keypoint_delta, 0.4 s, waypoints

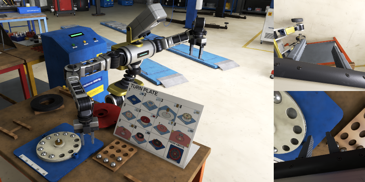R -228 731 901, 1 100 -1, 97 0 25, 34. L 389 476 1476, 0 100 0, 54 0 -84, 70. Base. Camera 793, 1 45 89, 100 -1 0

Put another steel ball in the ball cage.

R559513449499500495499500496 L500500500 B500500500
